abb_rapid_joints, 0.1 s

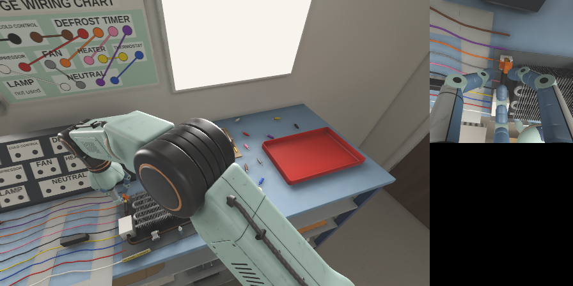R joints -38 41 66 -7 64 150, 476 385 74, 0 1 -100, -33 -94 -1, 23, tips 0 -19 147, 17 10 147, -17 10 146. Torso joints 210. Base. Camera 55 184 633, 69 -22 -69, -30 -95 0
MoveAbsJ [-38.2,41.5,65.5,-6.6,64.5,149.7], vmax, fine, tool0;
g_MoveTo 23.0;
Set_thumb [0.0,-19.4,146.7];
Set_index [16.9,10.1,146.6];
Set_middle [-16.6,9.9,146.2];
Set_torso [210.0];
Set_base [0.0,0.0,0.0];

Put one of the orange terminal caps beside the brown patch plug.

MoveAbsJ [-37.7,41.7,65.6,-6.8,64.6,155.0], vmax, fine, tool0;
g_MoveTo 23.5;
Set_thumb [0.0,-20.4,146.7];
Set_index [17.2,10.4,146.9];
Set_middle [-16.5,9.7,145.9];
Set_base [0.0,0.1,0.0];
